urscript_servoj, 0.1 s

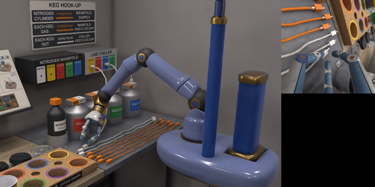R joints -1 54 7 86 48 56 -70, 556 225 44, -12 68 -72, 78 51 35, 25, tips 0 -20 147, 17 10 147, -18 10 147. Torso joints 582. Base. Camera -568 1346 702, 56 -79 -26, -81 -58 2
servoj([-0.0189, 0.9464, 0.1211, 1.5048, 0.8445, 0.9712, -1.2131])
rq_move(211)
set_thumb([0.000, -0.020, 0.147])
set_index([0.017, 0.010, 0.147])
set_middle([-0.018, 0.010, 0.147])
set_torso([0.582])
set_base([0.000, 0.000, 0.0000])

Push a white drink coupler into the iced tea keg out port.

servoj([-0.0219, 0.9712, 0.1298, 1.5071, 0.8544, 0.9436, -1.2295])
set_index([0.017, 0.009, 0.146])
set_middle([-0.017, 0.010, 0.146])
